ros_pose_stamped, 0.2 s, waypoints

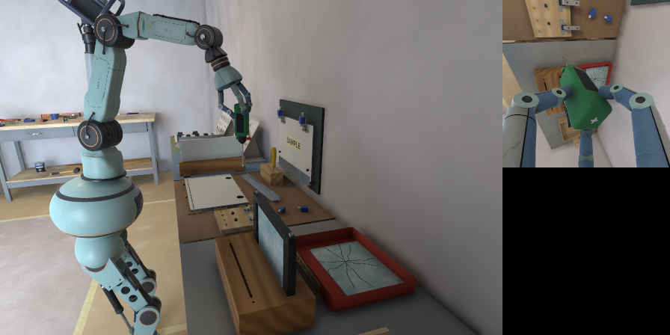R 486 -276 1253, 35 -19 -92, 80 -45 40, 43, tips 0 -30 145, 24 14 146, -27 15 146. Base. Camera 254 -1249 1374, 25 92 -30, 96 -27 -2
pose: {position: {x: 0.4863, y: -0.2764, z: 1.2531}, orientation: {x: 0.846, y: 0.492, z: 0.104, w: 0.174}}
gripper: {position: 0.0429}
thumb: {thumb_x: 0.0000, thumb_y: -0.0296, thumb_z: 0.1454}
index: {index_x: 0.0245, index_y: 0.0140, index_z: 0.1458}
middle: {middle_x: -0.0266, middle_y: 0.0151, middle_z: 0.1458}
base: {forward: 0.0000, left: 0.0000, turn_left: 0.000}

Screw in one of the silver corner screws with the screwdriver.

pose: {position: {x: 0.4869, y: -0.2761, z: 1.2539}, orientation: {x: 0.846, y: 0.493, z: 0.104, w: 0.174}}
gripper: {position: 0.0281}
thumb: {thumb_x: 0.0000, thumb_y: -0.0047, thumb_z: 0.1344}
index: {index_x: -0.0125, index_y: -0.0010, index_z: 0.1228}
middle: {middle_x: 0.0104, middle_y: -0.0009, middle_z: 0.1238}
base: {forward: -0.0006, left: -0.0331, turn_left: 0.001}
